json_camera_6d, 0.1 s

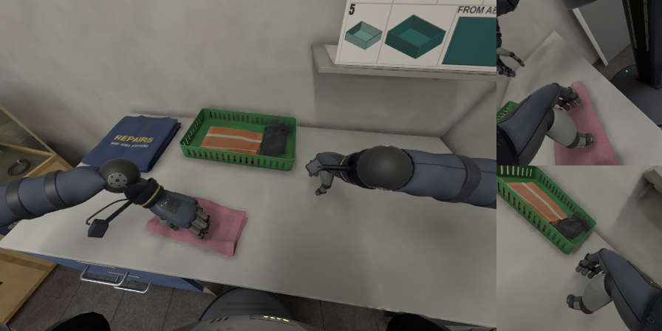R 194 46 505, -5 63 77, 0 -77 63, 47, tips 15 15 124, 21 78 125, 4 78 125, -12 79 122, -28 80 109. L -166 179 487, 2 67 75, -97 -17 18, 63, tips 15 -9 125, 21 -87 126, 4 -85 126, -13 -86 122, -27 -82 111. Base. Head 0 49. Camera 923, 0 -66 -75
{"right": {"position": [0.194, 0.046, 0.505], "rotation": [-0.998, -0.033, -0.044, -0.003, -0.773, 0.635], "gripper": 0.047, "thumb": [0.015, 0.015, 0.124], "index": [0.021, 0.078, 0.125], "middle": [0.004, 0.078, 0.125], "ring": [-0.012, 0.079, 0.122], "little": [-0.028, 0.080, 0.109]}, "left": {"position": [-0.166, 0.179, 0.487], "rotation": [-0.245, 0.726, -0.642, -0.969, -0.169, 0.179], "gripper": 0.063, "thumb": [0.015, -0.009, 0.125], "index": [0.021, -0.087, 0.126], "middle": [0.004, -0.085, 0.126], "ring": [-0.013, -0.086, 0.122], "little": [-0.027, -0.082, 0.111]}, "base": [0.000, 0.000, 0.000], "head": [0.001, 0.851]}

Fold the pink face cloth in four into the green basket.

{"right": {"position": [0.194, 0.046, 0.506], "rotation": [-0.998, -0.033, -0.044, -0.003, -0.772, 0.635], "gripper": 0.047, "thumb": [0.015, 0.016, 0.124], "index": [0.021, 0.077, 0.126], "middle": [0.004, 0.078, 0.126], "ring": [-0.012, 0.078, 0.122], "little": [-0.027, 0.079, 0.110]}, "left": {"position": [-0.160, 0.164, 0.496], "rotation": [-0.258, 0.708, -0.658, -0.966, -0.173, 0.192], "gripper": 0.061, "thumb": [0.015, -0.010, 0.124], "index": [0.021, -0.085, 0.126], "middle": [0.004, -0.084, 0.126], "ring": [-0.013, -0.085, 0.122], "little": [-0.027, -0.086, 0.109]}, "base": [0.000, 0.000, 0.000], "head": [0.001, 0.851]}
